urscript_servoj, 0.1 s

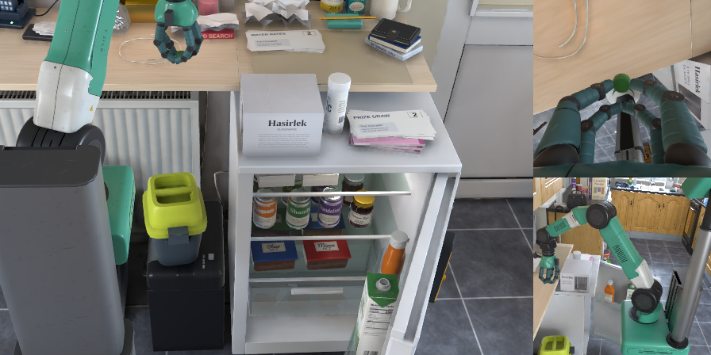R joints 22 32 94 0 55 88, 527 -185 1009, 0 0 -100, -34 -94 0, 20, tips 18 -18 146, 18 18 146, -18 5 142, -18 -5 142. Torso joints 803. Camera -883 -253 1838, 76 -9 -65, -7 -100 5
servoj([0.3755, 0.5531, 1.6359, -0.0035, 0.9546, 1.5445])
rq_move(214)
set_thumb([0.018, -0.018, 0.146])
set_index([0.018, 0.018, 0.146])
set_middle([-0.018, 0.005, 0.142])
set_ring([-0.018, -0.005, 0.142])
set_torso([0.803])

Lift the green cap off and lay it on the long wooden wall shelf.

servoj([0.3345, 0.6022, 1.6147, -0.0034, 0.9270, 1.5800])
rq_move(244)
set_thumb([0.018, 0.005, 0.136])
set_index([0.017, -0.015, 0.129])
set_middle([-0.018, -0.013, 0.131])
set_ring([-0.018, 0.012, 0.131])
